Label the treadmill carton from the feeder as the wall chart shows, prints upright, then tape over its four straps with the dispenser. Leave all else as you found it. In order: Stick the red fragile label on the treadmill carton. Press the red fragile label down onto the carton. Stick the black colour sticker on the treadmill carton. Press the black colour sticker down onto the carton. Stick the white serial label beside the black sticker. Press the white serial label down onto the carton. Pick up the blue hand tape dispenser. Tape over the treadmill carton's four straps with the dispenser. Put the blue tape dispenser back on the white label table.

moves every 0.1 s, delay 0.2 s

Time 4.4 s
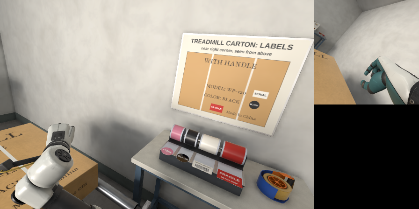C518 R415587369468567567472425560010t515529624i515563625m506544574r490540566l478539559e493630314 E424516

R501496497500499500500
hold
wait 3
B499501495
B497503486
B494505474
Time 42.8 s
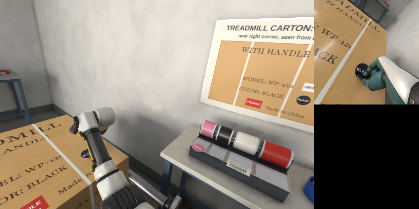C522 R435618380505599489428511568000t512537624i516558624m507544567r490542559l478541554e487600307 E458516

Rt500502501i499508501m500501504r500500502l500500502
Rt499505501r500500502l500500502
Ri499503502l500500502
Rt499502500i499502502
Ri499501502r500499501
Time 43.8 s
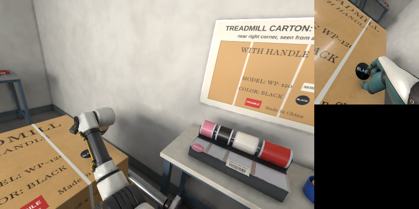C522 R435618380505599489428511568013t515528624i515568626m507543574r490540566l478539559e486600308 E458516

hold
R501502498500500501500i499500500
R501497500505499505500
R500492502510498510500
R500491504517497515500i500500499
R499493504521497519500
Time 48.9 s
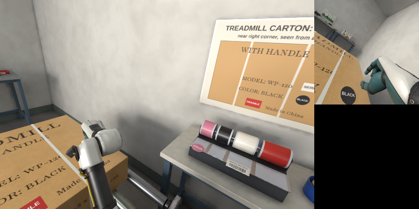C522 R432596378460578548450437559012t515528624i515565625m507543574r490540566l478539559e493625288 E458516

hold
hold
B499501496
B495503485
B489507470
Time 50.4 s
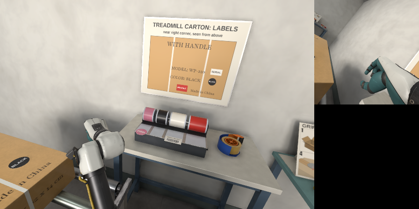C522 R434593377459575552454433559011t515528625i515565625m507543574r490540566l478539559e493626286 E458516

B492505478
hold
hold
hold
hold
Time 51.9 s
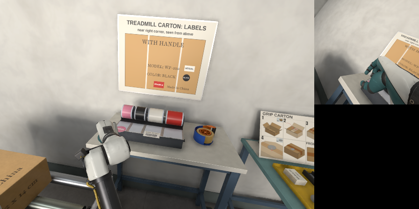C522 R448597383468573560469432566011t515528625i515565625m507543574r490540566l478539559e501630286 E458516

R555514517507522501500
R554514516508520500500
R552513514509519499500
R551513513509518498500
R549512512509516498500
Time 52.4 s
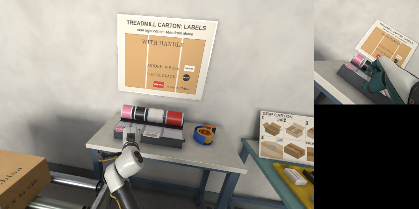C522 R476604392491566575495425566011t515528625i515565625m507543574r490540566l478539559e519636287 E458516

R546511512509514498500
R531507508507509499500
R514503503
hold
R499498498
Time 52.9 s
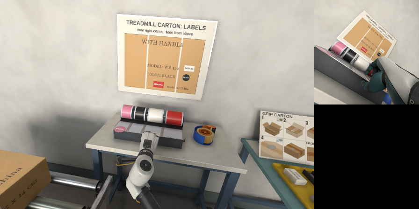C522 R498610399511555583507417555011t515528625i515565625m507543574r490540566l478539559e538637289 E458516

hold
R504499502
R510501508500501500500
R515502514
R515501516
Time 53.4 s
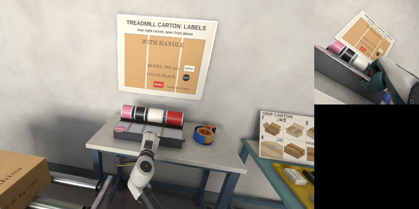C522 R499610399512554583508416554011t515528625i515565625m507543574r490540566l478539559e538637289 E458516

R512500517
R507499517
R504499516
R502498512
R501498507
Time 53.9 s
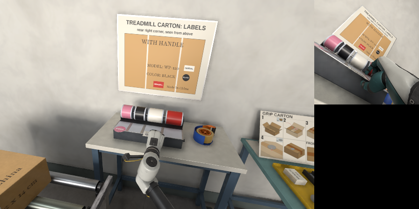C522 R505612407512554583508416554011t515528625i515565625m507543574r490540566l478539559e543633294 E458516

hold
hold
hold
Rt500505500i501496500
hold
Rt500505500
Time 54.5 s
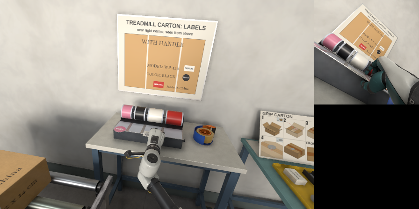C522 R506612411512554583508416554011t515528625i515565625m507543574r490540566l478539559e543632296 E458516

Rt500505500i500496500
Rt500505500
Rt500505500i500496501
Rt499505499i500496500
Rt500505500i501495500
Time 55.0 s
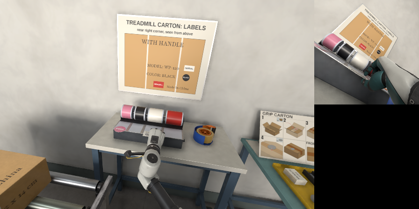C522 R506612411512554583508416554001t515536625i516559625m507543574r490540566l478539559e543632296 E458516

Rt500505500i501494500
Rt500502500
Rt501504498i501494498m500500499r500500499
Rt501507497i501492497m500500497r500500497l501500498
Ri501493497
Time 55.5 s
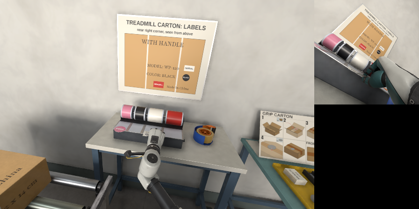C522 R506612410512554583508416554000t515541625i516554626m507543574r490540566l478539559e543632296 E458516

Rt500509497i501492497m500500497r500500497l501501497
R500497498m500500497r500500497
R500497498499500499500m500500497r500500497l500500498
R500497498497500497500t501507498m500500497r500500497l500500498
R499496498496500494500m500500497l500500498
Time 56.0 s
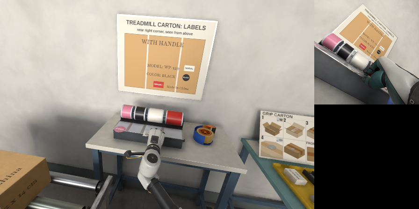C522 R506612411512554583508416554000t515542624i516553626m507543570r490540562l479540556e543632296 E458516

R498496498495500492500m500500497r500501498l500501498
R498495499495500491500
R498494499495500492500m500501498r500501499l500501499
R498494498495500492500
R498493498496500493500r500501499l500501499
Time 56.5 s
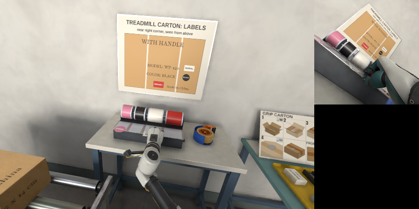C522 R506612410518559579501419559000t515542624i516553626m507544566r490540559l478540553e541631297 E458516

R498493498497501494500
R498492498498501496500
R498491498498500497500
R498489498498500499500
R497487498499500501500t500509497i501494498r500501499
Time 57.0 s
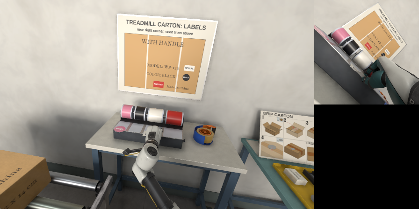C522 R505611410525562575493424565000t515541625i516552625m507545564r490541558l478542552e537631298 E458516

R496483498500500506500
R495479497501500510500
R494474493501499513500i501497499
R495476489499498514500
R495477484497495512500
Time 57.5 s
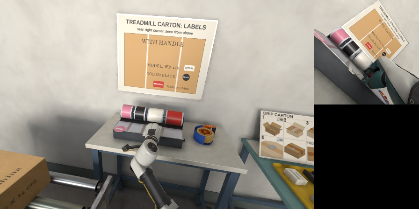C522 R504605410520565574498425566000t515540625i517551625m507544564r490542557l478542552e534629300 E458516

R494474478497493509500t501509497i500495498
R493471469496490504500i500494498
R492471465496488502500
R495478473497491500500
R497489487
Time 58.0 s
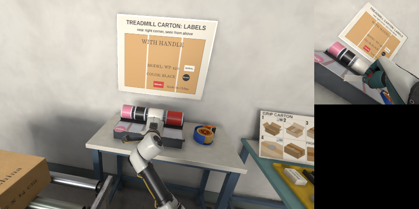C522 R500596403504569572503428569000t514541624i517552625m507544564r490542557l478542552e537629301 E458516

R499497497
hold
hold
R494503505499492501500
R489507512498483501500
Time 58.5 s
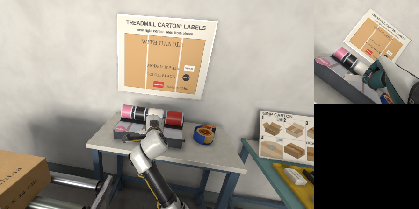C522 R499591397498571570498430571000t514541624i517552625m507544564r490542557l478542552e539628301 E458516

R487510516496478502500
R488509514496478504500
R489507510495479506500t503509497
R492505506495481507500
R495502502497487505500
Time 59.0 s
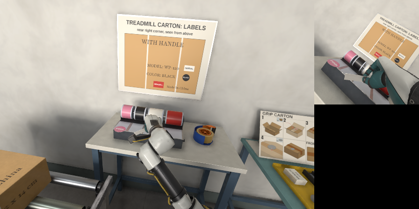C522 R494595402481574565483433572000t514541624i517552625m507544564r490542557l478542552e550624305 E458516

hold
R499498499500498501500
hold
R500498499
hold
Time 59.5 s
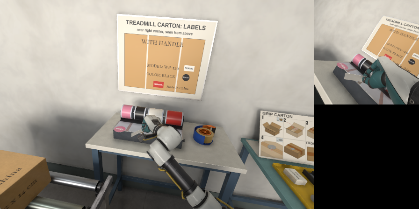C522 R491597403465575556474434571000t515541624i517552625m507544564r490542557l478542552e559619307 E458516

B501499502
B502497509
B504495520
B507492531
B510489541
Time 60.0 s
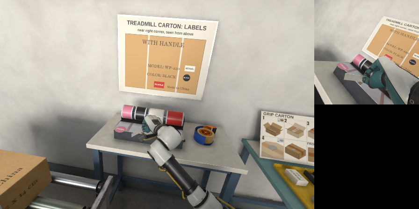C522 R491597404465575556474434571000t515541624i517552625m507544564r490542557l478542552e559618307 E458516

B512486551
B514483560
B516482568
B518480574
B519479579
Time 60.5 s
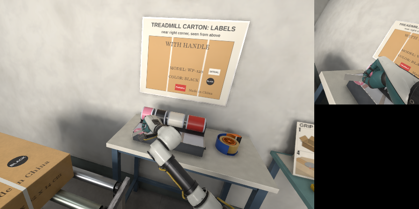C522 R491597404465575556474434571000t515541624i517552625m507544564r490542557l478542552e557618310 E458516

B520478582
B520478584
B520478584
B520478584
B520479583
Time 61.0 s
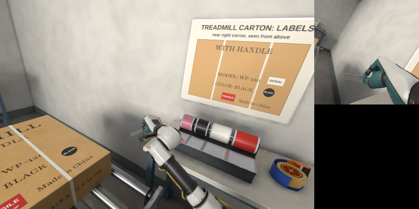C522 R491597403465575556474434571000t515541624i517552625m507544564r490542557l478542552e559618306 E458516

B519480578
B518481573
B516482566
B514484558
B512486550
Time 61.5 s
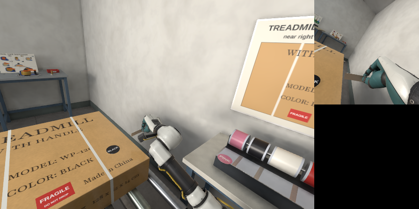C522 R491597403465575556474434571000t515541624i517552625m507544564r490542557l478542552e559618306 E458516

B509489540
Ri501495498 B506492530
B504495519
B502498508
hold
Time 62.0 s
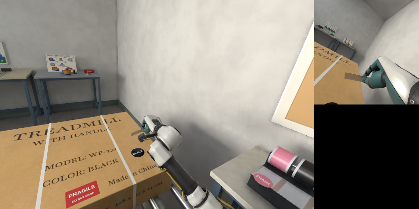C522 R491597403465575556474434571000t515541624i517552625m507544564r490542557l478542552e559618306 E458516

hold
R501511500499497506500
R502524503498494512500
R502533504497493515500
R501530505497494513500
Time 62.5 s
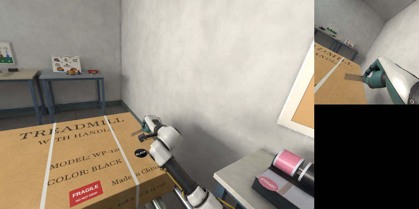C522 R491597403463574556475434571000t515542624i517553625m507544564r490542557l478542552e560618306 E458516

R498527504495495507500
R497524504493497502500
R497518504489499497500
R498513504487500494500
R498506503484500491500
